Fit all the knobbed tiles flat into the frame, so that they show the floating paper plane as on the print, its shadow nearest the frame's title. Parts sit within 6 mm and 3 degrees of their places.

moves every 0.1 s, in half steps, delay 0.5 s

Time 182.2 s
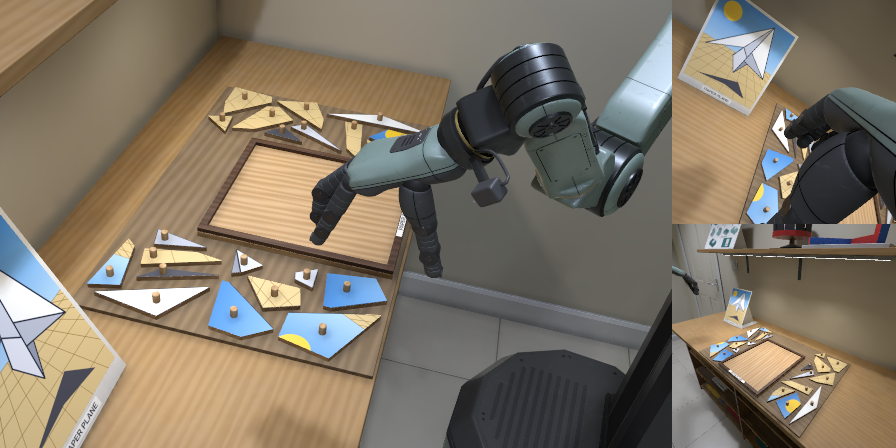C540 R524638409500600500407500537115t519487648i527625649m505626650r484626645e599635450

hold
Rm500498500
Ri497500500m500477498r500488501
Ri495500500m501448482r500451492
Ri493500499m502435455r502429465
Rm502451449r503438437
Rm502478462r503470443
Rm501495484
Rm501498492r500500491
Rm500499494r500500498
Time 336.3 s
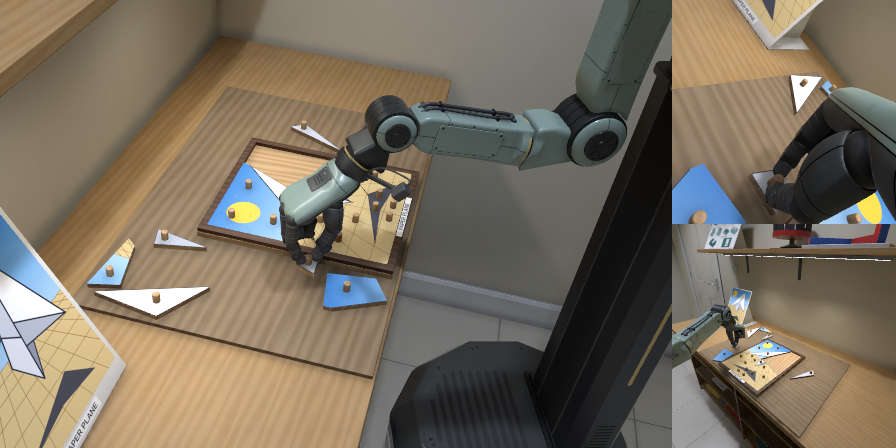C540 R507703480500600500403500478000t520542648i522569650m508553581r487550572e619655509

R499502571502576500500
R501502571502576500500
R501500571502576500500
R501500571502576498500
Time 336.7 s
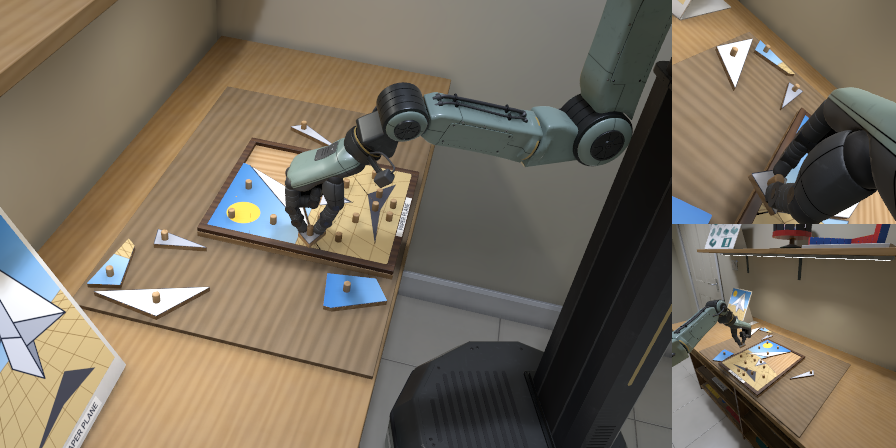C540 R507700493500600499404500528000t520542648i522569650m508552581r487550572e620655509

R501500571502576498500
R501502573502576498500
R501502571502576498500
R499500561502566498500
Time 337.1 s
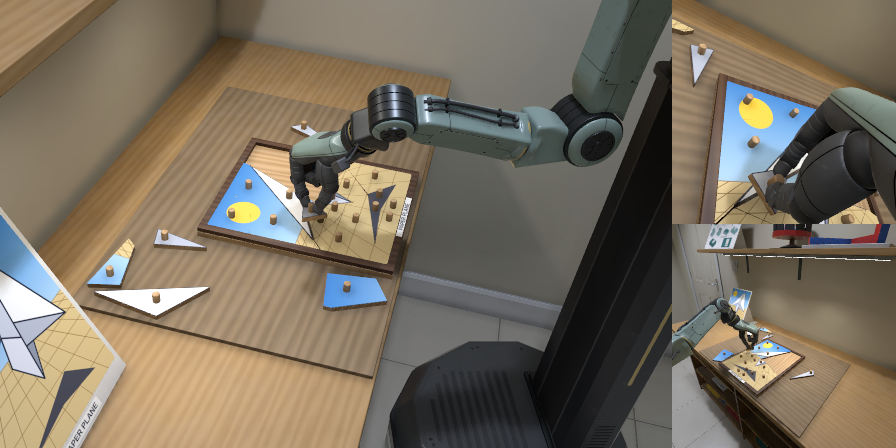C540 R507700509499600499435500576000t520542648i522569650m508552581r487550572e614655508

R499498549504550497500
R502500530502530500500
R502500510502512500500
hold
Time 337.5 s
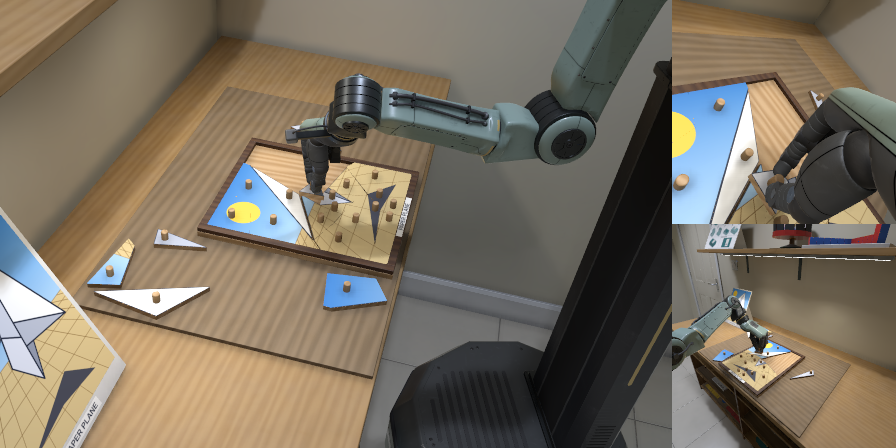C540 R508700525499600499488501599000t520542648i522569650m508552581r487550572e601653507

hold
R500512500
R500526500
R500532500
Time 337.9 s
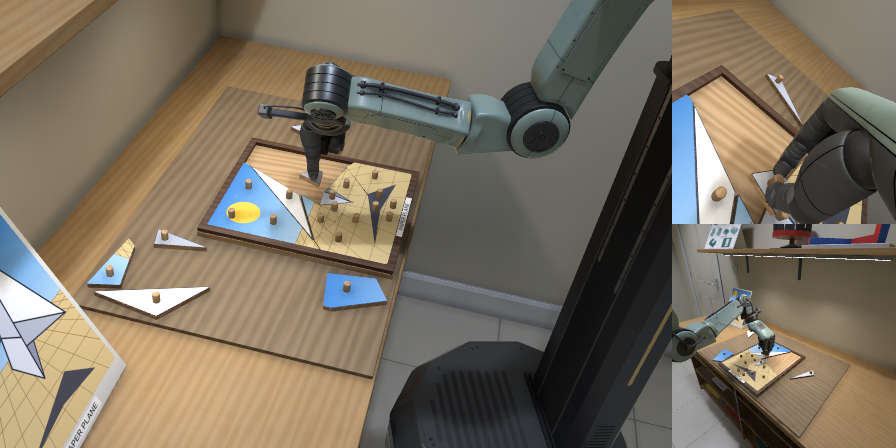C540 R508700532499600500514500599000t520542648i522569650m508552581r487550572e594651507

R500532500
R500530500
R502526500
R503516493
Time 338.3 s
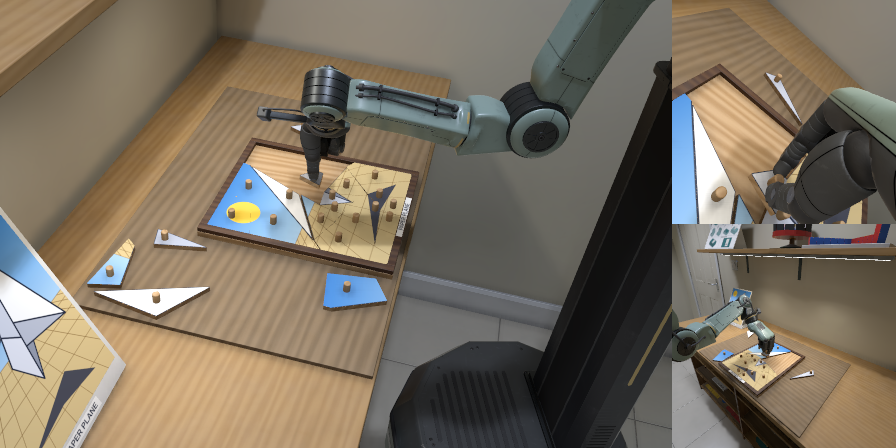C540 R508702532500600500513500599000t520542648i522569650m508552581r487550572e594651507

R506506487
R506502489
R505502493
R501502496
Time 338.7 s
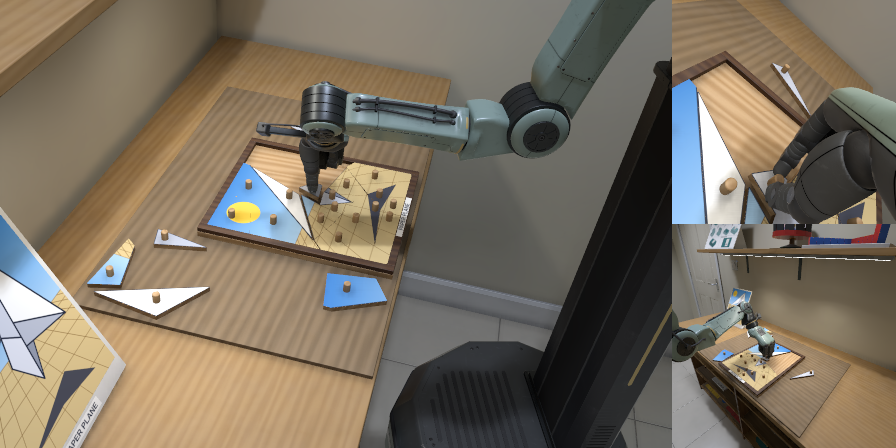C540 R508708532500600500513500599000t520542648i522569650m508552581r487550572e594651507

R500502498
hold
R500502500
hold
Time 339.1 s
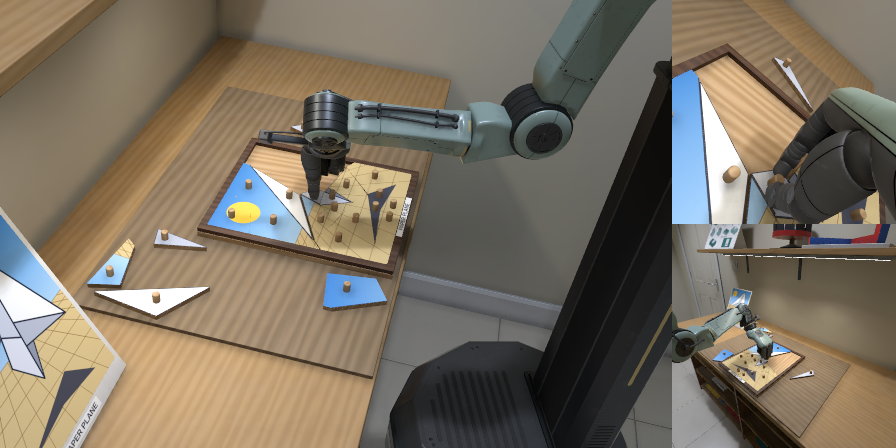C540 R509710530500600501513499599000t520542648i522569650m508552581r487550572e595652507

hold
R500500500t501504499i501496499
Rt500501500i500499500
R500500500t500499500i500501500
hold
Rt500499500i500501500
Rt500499500i500501500
Rt500497500i499503500
R500496500t500493500i499508500m500500502r500499502
R500482500t500493500i499508500m500500505r500499505
R498468502m500500506r500499506
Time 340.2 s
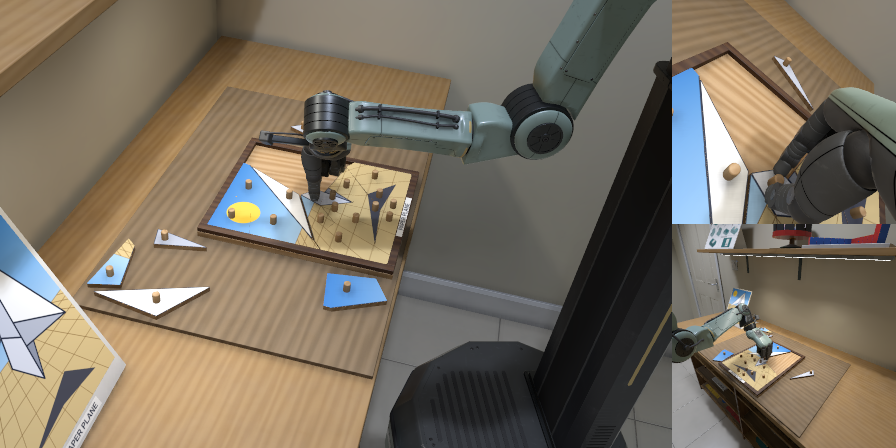C540 R509710530500600500513500599002t519540648i522571650m508552581r487550572e595652507

R497464519m500500506r500500505
R495468542m500500503r500500503
R491480575500502500500m500500503r500500502
R486490602500504500500
R486496614
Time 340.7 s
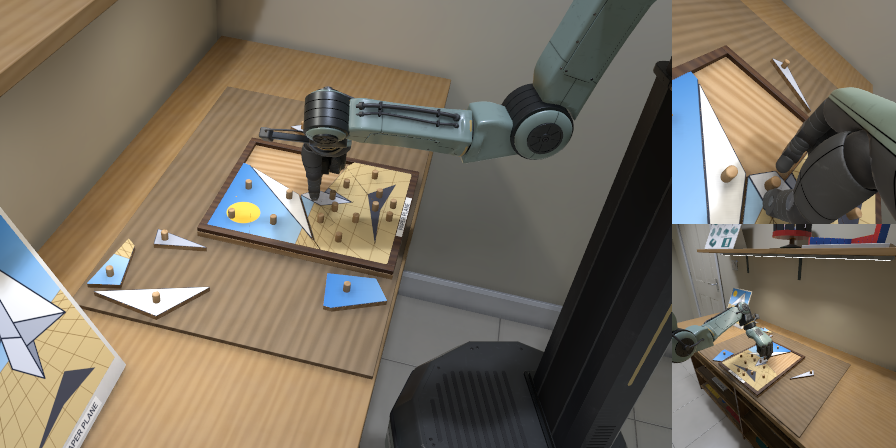C540 R509707530500600500513500599013t519534648i521579650m508552585r487548576e595652507

R485498617500502500500
R486500614500504500500
R486500614
R486502614502502502500
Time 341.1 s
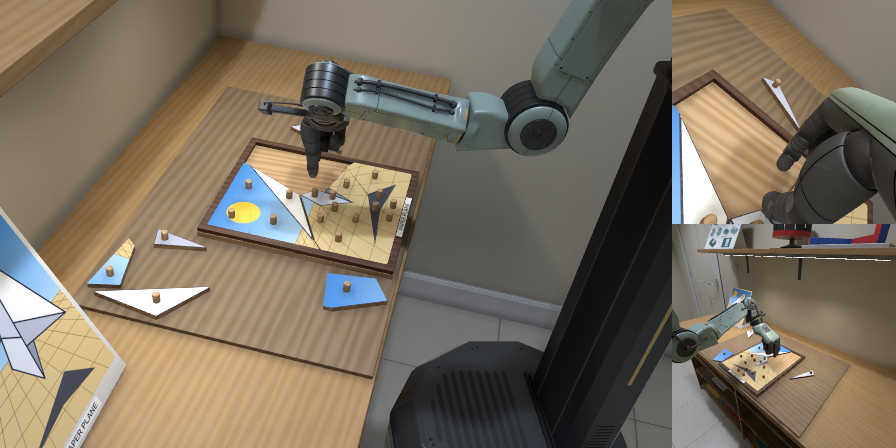C540 R507702545500600500515500599014t519533648i521579650m508552589r487548579e593651510

R486502610502504502500
R488504592
R490506567
R496504535
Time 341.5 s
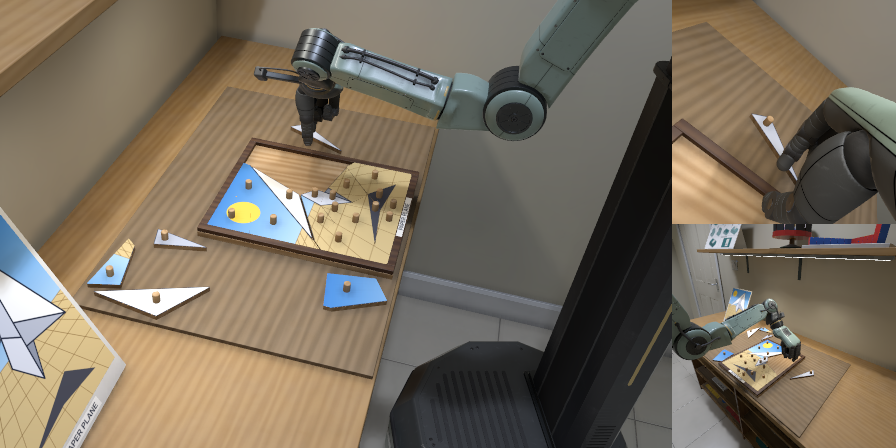C540 R504701571500600499517501599014t519533648i521579650m508552590r487548579e586649518

hold
R500500500
hold
R500504500t500501500i500498500
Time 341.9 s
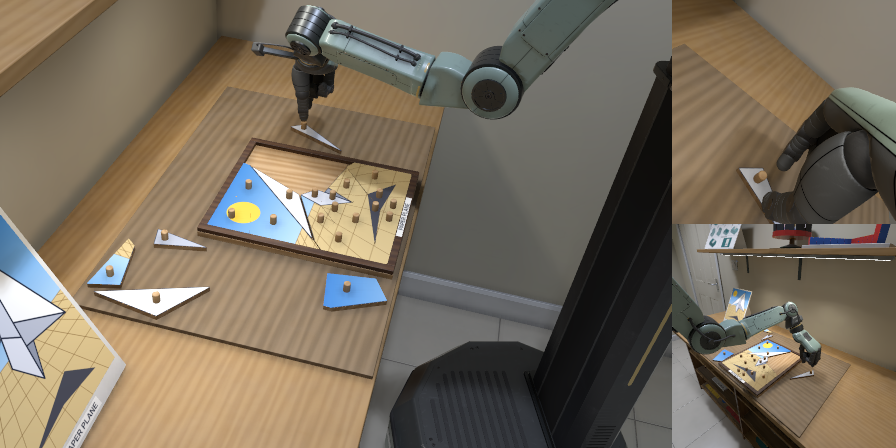C540 R502703591500600499518501598014t519533648i521579650m508552590r487548579e579645527

R500524500t500504500i500494500
R500546500
R502546500t500504500i500494500
R500534500t500503500i501494500
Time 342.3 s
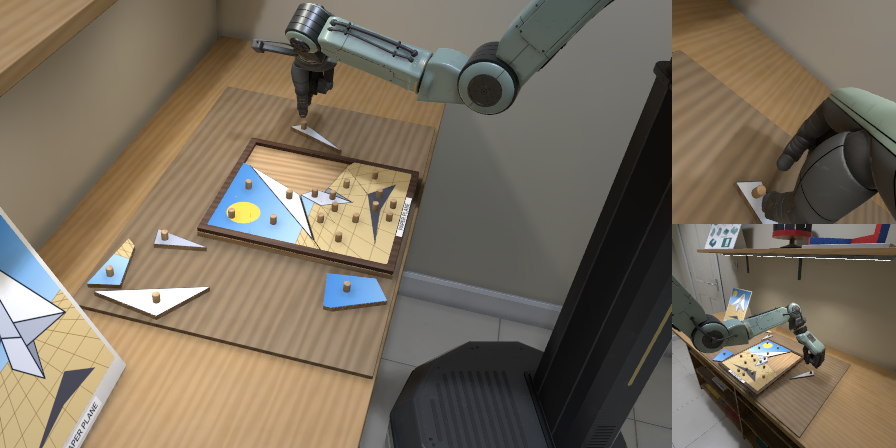C540 R502703593500600500518501598014t519533648i521579650m508552590r487548579e579645527

R500520500t500503500i501494500
R500508500t500503500i501494500
R500502500t500504500i501494500
Rt500499500i500498499
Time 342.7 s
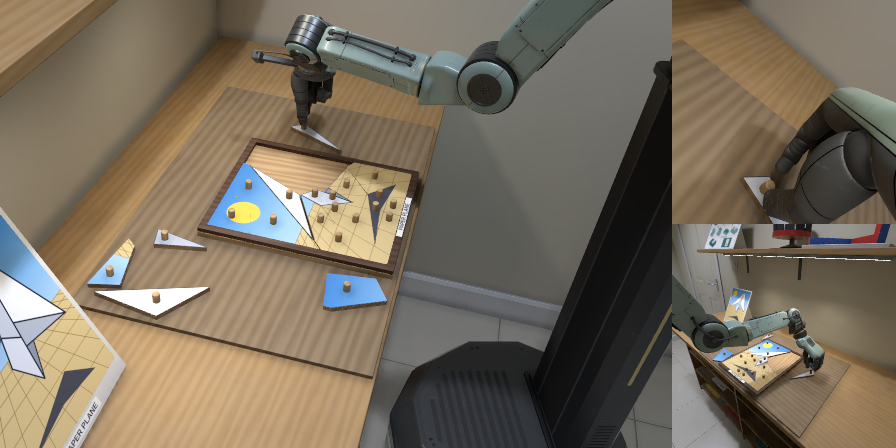C540 R502710593500600500518500598007t519537648i521574650m508552590r487548579e579644527

Rt500503499i500495498m500500499r500500499
Rt501504499i501495498m500500496r500500496
Rt501506499
Ri501495499m500500496r500500496
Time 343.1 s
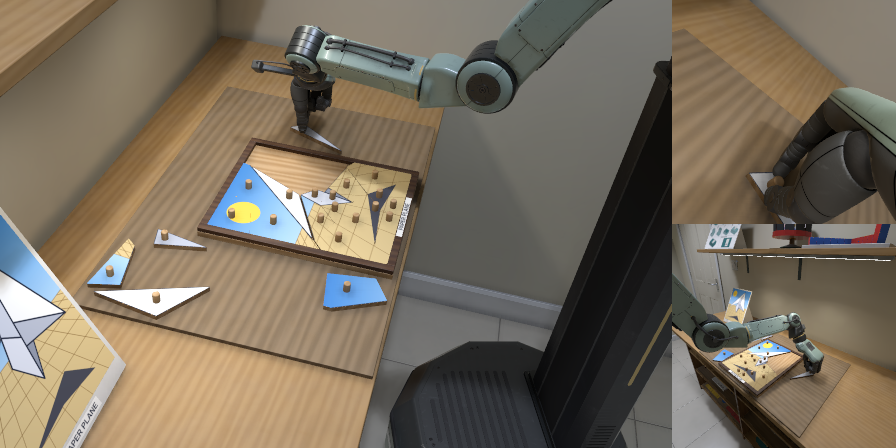C540 R502713593500600500518500598002t519539649i522568651m508552590r487548579e578644527

Rm500500496r500500497
Rm500500496r500501497
R500496500m500500496r500501497
R500478500
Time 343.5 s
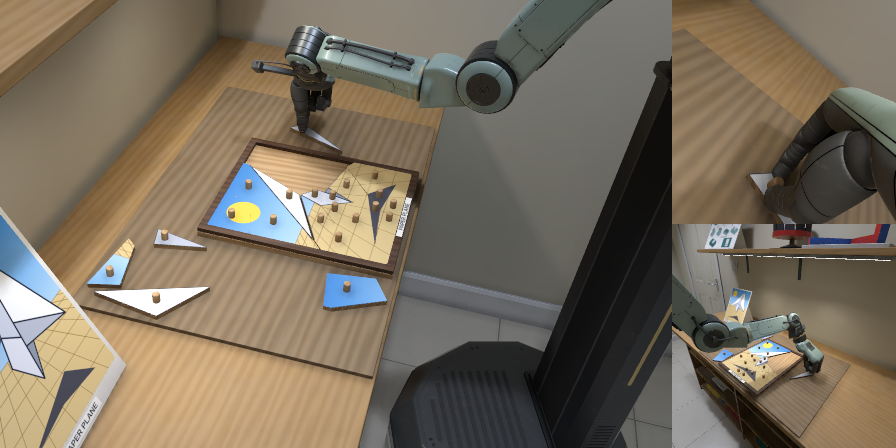C540 R502713593500600500518500598001t520539649i522567650m508552587r487548576e578644527

R500460498
R501452492500488500500
R501452484502474500500
R503462473502454500500
